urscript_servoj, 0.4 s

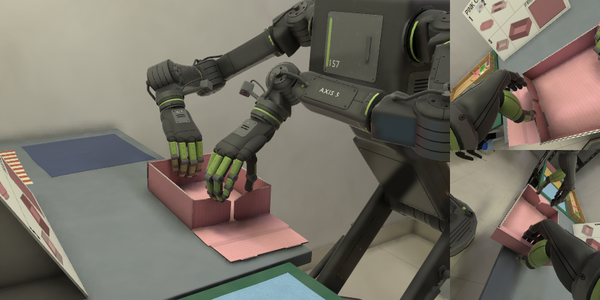R joints 45 42 -48 99 85 -74 -44, 444 -133 38, 0 1 -100, 8 100 1, 30, tips 15 25 124, 21 69 125, 4 69 125, -13 70 122, -27 72 109. L joints 67 35 -80 117 35 -88 80, 471 85 72, 1 -1 -100, -100 -2 -1, 63, tips 15 -8 124, 21 -86 125, 4 -87 125, -12 -89 121, -27 -91 109. Torso joints 372. Base. Camera 981 828 438, -53 -79 -31, -84 54 3
servoj([0.7849, 0.7306, -0.8459, 1.7318, 1.4812, -1.2935, -0.7714]) # right
rq_move(177) # right
set_thumb([0.015, 0.025, 0.124]) # right
set_index([0.021, 0.069, 0.125]) # right
set_middle([0.004, 0.069, 0.125]) # right
set_ring([-0.013, 0.070, 0.122]) # right
set_little([-0.027, 0.072, 0.109]) # right
servoj([1.1712, 0.6068, -1.4005, 2.0395, 0.6063, -1.5389, 1.3968]) # left
rq_move(88) # left
set_thumb([0.015, -0.008, 0.124]) # left
set_index([0.021, -0.086, 0.125]) # left
set_middle([0.004, -0.087, 0.125]) # left
set_ring([-0.012, -0.089, 0.121]) # left
set_little([-0.027, -0.091, 0.109]) # left
set_torso([0.372])
set_base([0.000, 0.000, 0.0000])

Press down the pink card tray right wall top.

servoj([0.8709, 0.7529, -0.8101, 1.7797, 1.5291, -1.3834, -0.6861]) # right
rq_move(174) # right
set_thumb([0.015, 0.024, 0.125]) # right
set_index([0.021, 0.070, 0.125]) # right
set_ring([-0.013, 0.070, 0.121]) # right
servoj([1.1655, 0.6062, -1.4062, 2.0347, 0.6042, -1.5350, 1.3963]) # left
rq_move(82) # left
set_thumb([0.015, -0.007, 0.125]) # left
set_index([0.021, -0.087, 0.125]) # left
set_middle([0.005, -0.086, 0.125]) # left
set_ring([-0.012, -0.088, 0.121]) # left
set_base([0.000, 0.000, 0.0002])
